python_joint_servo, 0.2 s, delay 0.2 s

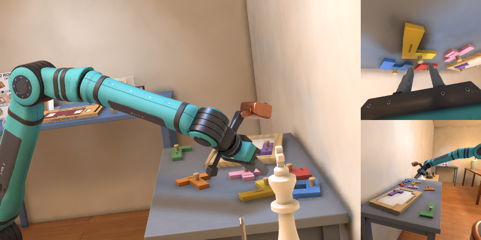R joints 23 25 85 48 59 -87, 935 -224 70, 52 47 -71, -67 75 0, 38. Camera 839 -1737 551, -6 98 -20, 99 3 -14
arm.servo_j([0.409, 0.441, 1.483, 0.841, 1.022, -1.525])
arm.gripper.move(0.038)

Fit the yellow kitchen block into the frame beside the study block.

arm.servo_j([0.398, 0.456, 1.484, 0.848, 1.011, -1.537])
